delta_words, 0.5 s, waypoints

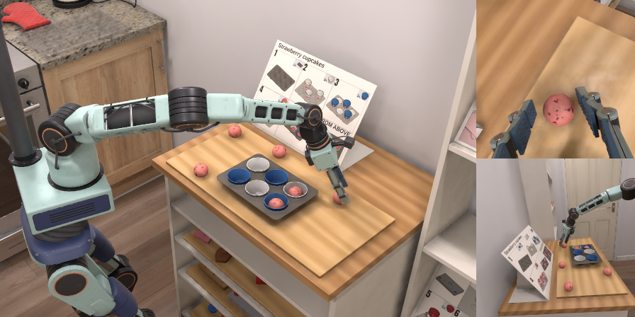R 296 1123 1338, 44 90 -2, -4 0 -100, 60. Camera 1180, 0 60 80, 100 1 0

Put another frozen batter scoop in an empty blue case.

R up 1 close 23
